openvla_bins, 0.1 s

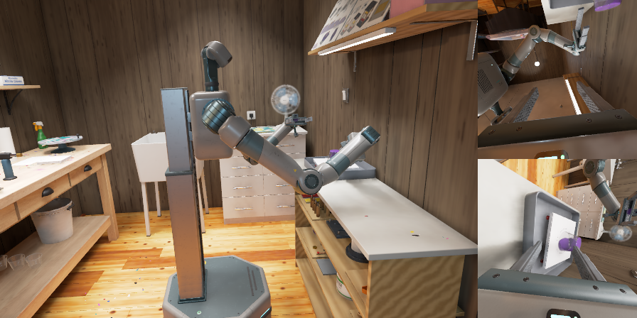R 525 -4 1485, -8 35 93, -2 -94 35, 80. L 355 -223 1687, 4 5 -100, 100 -7 4, 100. Base. Camera 1303, -5 -97 -25

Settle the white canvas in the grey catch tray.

127 121 118 128 128 128 160 128 128 128 128 128 128 199 128 128 128
